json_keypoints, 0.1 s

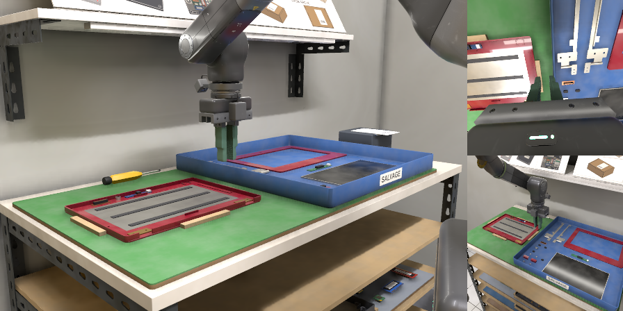R 590 -309 879, -1 0 -100, -35 -94 0, 17. Base. Camera 179 532 1064, 42 -89 -20, -91 -42 0
{"arm": {"points": [590.2, -308.3, 998.9, 596.0, -291.3, 878.9, 583.2, -325.7, 879.0]}, "base": [0.0, 0.0, 0.000]}

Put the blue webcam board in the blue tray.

{"arm": {"points": [625.9, -270.2, 990.0, 631.9, -253.0, 869.9, 619.2, -287.4, 870.0]}, "base": [0.0, -0.1, 0.000]}
